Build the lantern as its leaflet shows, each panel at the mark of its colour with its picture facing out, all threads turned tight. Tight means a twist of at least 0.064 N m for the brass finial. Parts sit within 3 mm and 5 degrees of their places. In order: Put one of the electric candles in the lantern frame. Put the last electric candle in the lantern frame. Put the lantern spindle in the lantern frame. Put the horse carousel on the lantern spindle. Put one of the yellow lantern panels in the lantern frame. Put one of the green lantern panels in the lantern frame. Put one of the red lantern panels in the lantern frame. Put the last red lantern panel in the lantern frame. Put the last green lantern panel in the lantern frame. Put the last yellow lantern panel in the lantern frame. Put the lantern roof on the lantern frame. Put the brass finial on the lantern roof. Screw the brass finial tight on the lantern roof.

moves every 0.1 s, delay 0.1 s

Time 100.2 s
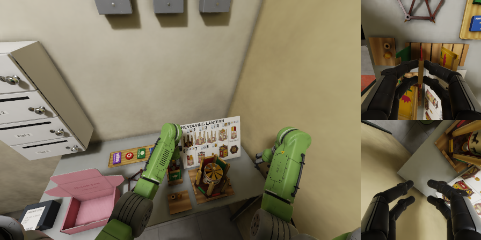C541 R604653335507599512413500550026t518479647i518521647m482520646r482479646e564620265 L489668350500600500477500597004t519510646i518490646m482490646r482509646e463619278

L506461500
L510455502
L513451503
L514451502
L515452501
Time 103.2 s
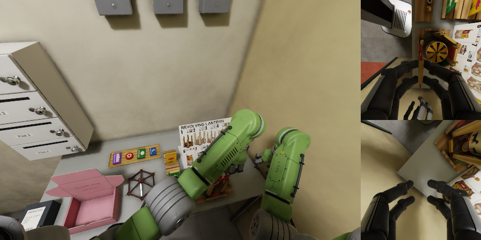C541 R603654335507599512413500550026t518479647i518521647m482520646r482479646e563620266 L550631323500600499476501597004t519510646i518490646m482490646r482509646e493593277

L499518499
L499525499
L498532499
L498538499
L498541499
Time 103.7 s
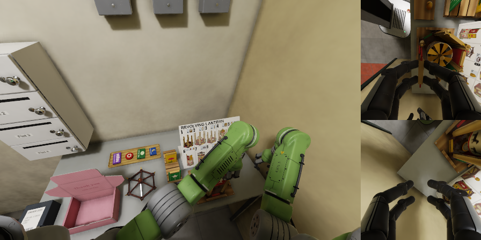C541 R603654335506599512413500550026t518479647i518521647m482520646r482479646e563620265 L549645323499600499476501597004t519510646i518490646m482490646r482509646e492602276

L499539499
L499537498
L499531498
L499521499
L498514499
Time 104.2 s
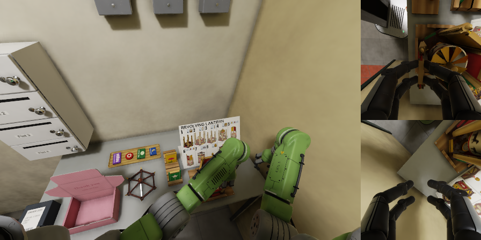C541 R603654335507599512413500550026t518479647i518521647m482520646r482479646e563620265 L549665323499600499476501597004t519510646i518490646m482490646r482509646e491615275

L498510499
L499507499
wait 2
Lt500485493i500525487m500523488r500477488
L499499499t500495498i500509497m500508497r500492497
Lt500501500i500499500m500499500r500501500
L499497499t500501500i500499500m500499500r500501500
